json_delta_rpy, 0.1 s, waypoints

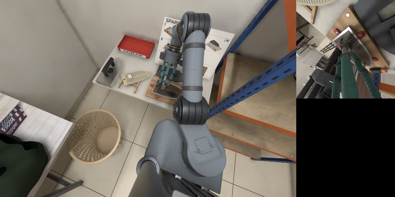R 412 242 75, -61 -1 -79, 79 0 -61, 47. Base. Camera -5 190 758, 37 14 -92, 36 -93 0

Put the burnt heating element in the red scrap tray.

{"arm": {"position": {"x": -14.8, "y": -1.0, "z": -16.1}, "rotation": {"roll": 0.1, "pitch": -0.1, "yaw": -0.1}}, "base": {"forward": 0.1, "left": -0.1, "turn_left": 0.0}}
